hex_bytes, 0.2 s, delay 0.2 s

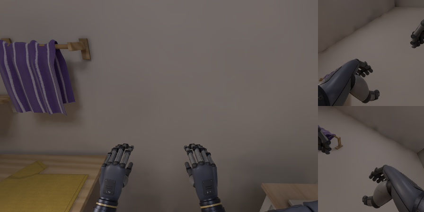R 101 375 409, -20 9 97, -2 -100 9, 54, tips 15 12 125, 21 81 125, 4 81 125, -13 82 122, -28 84 109. L -101 376 409, 21 9 97, -2 100 -9, 55, tips 15 -12 124, 21 -82 125, 4 -82 125, -13 -82 122, -27 -84 109. Base. Head 0 24. Camera 1406, 0 40 91, 100 0 0

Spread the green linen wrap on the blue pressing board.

8008008008008008006E88008008008008008008008008008008008008008008008008008008008008006BA80080080080080080080080080080080080080080080087D7FA6BB800800
